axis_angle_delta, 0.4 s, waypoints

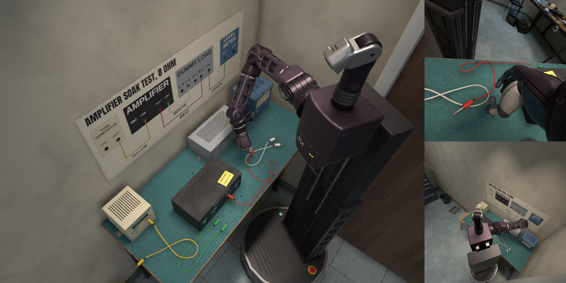R 159 -310 109, -28 -17 -95, 11 97 -20, 12, tips 14 22 91, 14 57 91, 5 36 62, -8 33 56, -18 33 50. Base. Camera 607 447 1234, -21 -59 -78, -94 35 -2

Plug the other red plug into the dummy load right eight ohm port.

position: -1.9 -1.2 -2.1; rotation: 0.17 0.03 0.98 29.2; gripper: 1.3; thumb: -0.1 -0.1 0.0; index: 0.0 0.0 0.0; middle: 0.0 0.0 0.0; ring: 0.0 0.0 0.0; little: 0.1 0.0 0.0
base: 0.0 0.0 0.0
